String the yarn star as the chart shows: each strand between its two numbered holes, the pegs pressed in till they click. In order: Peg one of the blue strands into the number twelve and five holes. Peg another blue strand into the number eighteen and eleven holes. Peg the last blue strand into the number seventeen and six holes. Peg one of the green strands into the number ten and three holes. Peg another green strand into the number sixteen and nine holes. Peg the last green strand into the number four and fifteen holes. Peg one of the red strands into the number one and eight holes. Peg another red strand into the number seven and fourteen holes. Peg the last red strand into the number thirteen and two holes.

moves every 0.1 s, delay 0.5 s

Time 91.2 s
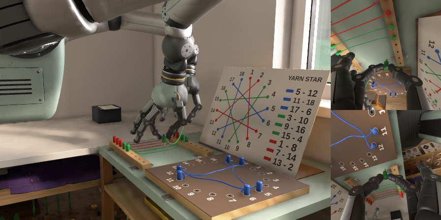C510 R501550444485596523405493468007t500486644i523577645m500511646r477579645e531461361 L516550499496596473599508514007t500513645i523423645m500488646r477422645e450462541

R541500485500481499500 L486499463500488500500e507500496
R539500488500481499500 L488499460500488500500e513499492
R538499491500481499500 L489499456500487500500e519499488
R536499494499481499500 L491500454500487501500
R533499496499482499500 L494500452500487500500
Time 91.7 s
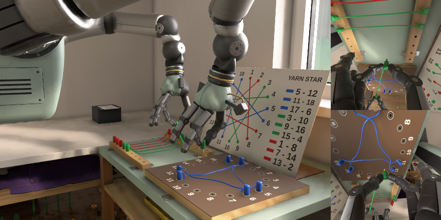C510 R525550430478596516423493437007t500486644i523577645m500511646r477579645e530459347 L508550484504596473592507539007t500513645i523423645m500488646r477422645e445465545

R530499499500482499500 L497499450499487500500
R527499500500481499500 L499499448499487500500
R524500502500481500500 L502500447500487500500e538496459
R520501503500481500500 L506501446500487500500e538497452
R515504503500483499500 L509503450500488500500e533500453
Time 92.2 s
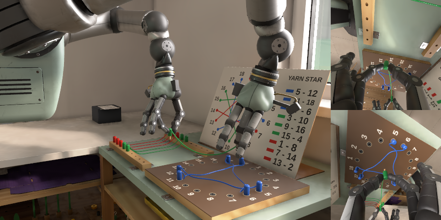C510 R547550424474596507450492414007t500486644i523577645m500511646r477579645e530455355 L503550461510596475580507560007t500513645i523423645m500488646r477422645e453465540

R510507502500485499500 L510507455500489500500e528504456
R504511502500488499500e500511519 L511511464499491499500
R500514501500491499500e502514512 L511514474499494499500
R497516500500495499500 L509515485500496499500
R496515500500497499500 L506515494
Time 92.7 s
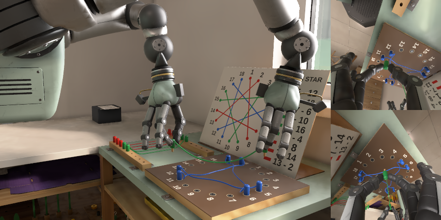C510 R561551425473596498483493402007t500486644i523577645m500511646r477579645e528454374 L504551432515596478563508577007t500513645i523423645m500488646r477422645e473463519

R496513500 L503513499
R497510500 L500510501499500500500
R497507500 L499507501
R498504500 L499504501
L499502500
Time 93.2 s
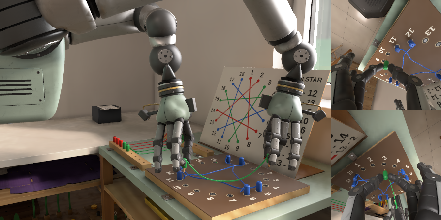C510 R562558425474596493501493400007t500486644i523577645m500511646r477579645e528458381 L510558417518596481552507585007t500513645i523423645m500488646r477422645e484467501

R499500499
hold
hold
hold
hold
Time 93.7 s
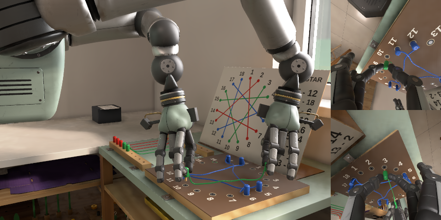C510 R562563425475596493501493400007t500486644i523577645m500511646r477579645e529461381 L511563417518596480552508585007t500513645i523423645m500488646r477422645e485471500

R498499501
R497499501 L498499501
hold
L499499501
hold
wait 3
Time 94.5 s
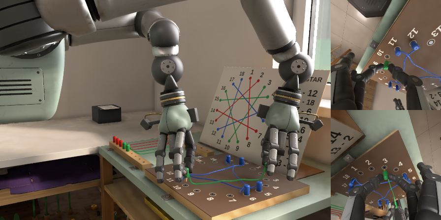C510 R561563425475597493501493400007t500486644i523577645m500511646r477579645e529461381 L511563417518596480552508585007t500513645i523423645m500488646r477422645e485471501

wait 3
R499501501 L498502500
R499503501 L498504500
R499504500 L498504500
R499503500 L499503500
R498503500 L499503500
R498504500 L499504500
R499504500 L499504500
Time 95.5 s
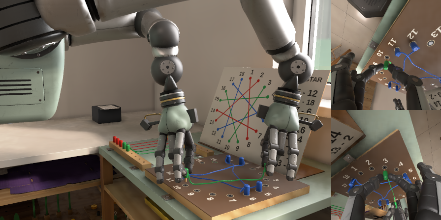C510 R561564426475597493501493400007t500486644i523577645m500511646r477579645e529461381 L511564417518596480552508585007t500513645i523423645m500488646r477422645e485472501

R499504500 L499504500
hold
L498502501
hold
hold
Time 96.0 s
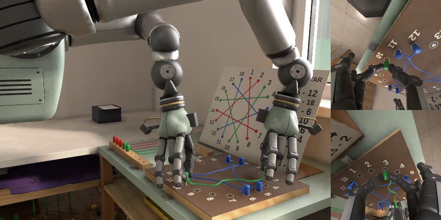C510 R561566426475596493501493400007t500486644i523577645m500511646r477579645e530463381 L511566417518596480552508585007t500513645i523423645m500488646r477422645e485473500

L499501500
hold
hold
hold
hold
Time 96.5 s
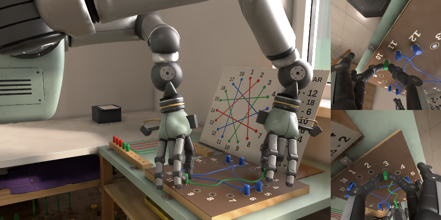C510 R561567426475597493501493400007t500486644i523577645m500511646r477579645e530463381 L511567417518596480552508585007t500513645i523423645m500488646r477422645e485474500

hold
R499500499t500517493i500503499m500475487r500502499 Lt500483492i500497499m500526487r500498499
Rt500525486m500463476 Lt500475486m500537476
Rt500526485i500501500m500461474r500501499 Lt500473485i500499499m500539474r500499499
R499502500t500526485r500499500 L498503500i500501500
R499504500i500498501 L498505500m500539473r500501500
R499506500t500525486m500461473 L498506501
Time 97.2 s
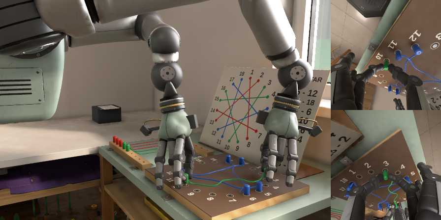C510 R561567426475597493501493400007t500486644i523578645m500511646r477579645e530463381 L511567417518596480552508585007t500513645i523423645m500489646r477422645e485474500

R499507500r500499500 L499507501
R499508500e502512503 L499508500
R499508500e502513503 L499508500
Re501509503
R499504499500500500500 L498505500
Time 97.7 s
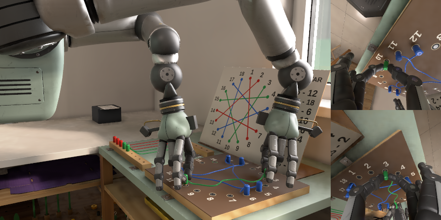C510 R562568425475597493501493400005t500488643i523579645m500511646r477579645e530464381 L511568417519596480552508585005t500511644i523421644m500489646r477421644e485474500

hold
hold
hold
hold
hold
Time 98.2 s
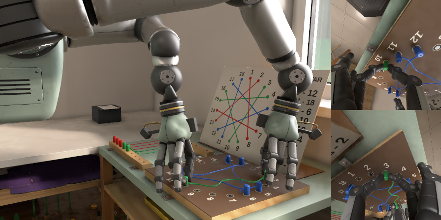C510 R562569426475597493501493400005t500488643i523578645m500511646r477578645e530467381 L511569417519596480552508585005t500511644i523421644m500489646r477422644e485475500

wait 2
R499502499t500514493m500476488 L498503500t500477487i500499500m500537476r500499500
R499500499t500501499m500497499 L498501500t500488494i500490495m500522488r500491496
Rt500499500m500500501 L498501500t500504499i500486492m500501498r500485491
Rm500501500 L498501500501500500500t500510501i500481488m500492501r500482489
Lt500510501i500485489m500491501r500484489
R498498500t500500499m500500499 L499498500t500509502i500490492m500491502r500490492
R498493500t500496500i500502499m500504499r500502499 L499493500t500504501m500496501
R498487500t500492501i500513493m500507500r500513493 L499487501t500501500m500499500r500498498
R498478500500501500500t500492501i500514492r500517491 L498479504500501500500m500501500r500496496e496485506
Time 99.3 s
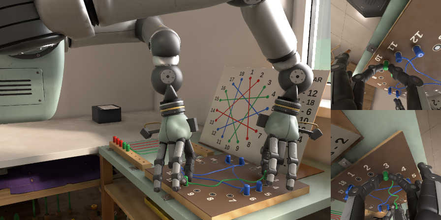C510 R562569425475596493501493400009t500486644i523578645m500513647r477578645e530466381 L511569417518596480552508585009t500514643i523411639m500487645r477411639e485475500

R496473500500503500500t500496501i500516490r500514492 L495473509500502500500i500497497r500496496e493481511
R492475501500509500500i500512491r500512491 L490475524500506500500e485484528
R488482501500514501500i500509493r500509493 L486482540500509500500e477490542
R485489501500517501500 L486489549499511500500e470495549
R482494501500518500500 L487495552499512500500
